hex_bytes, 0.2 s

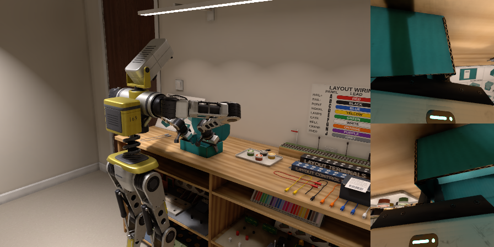R 180 613 1641, 39 84 38, -70 0 71, 9. L 23 617 1805, 32 76 56, -68 -22 70, 20. Base. Camera 647, 0 26 97, 100 1 0

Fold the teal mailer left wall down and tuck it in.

800800800800800800F167B38067A783B7F17F3E4A800800800
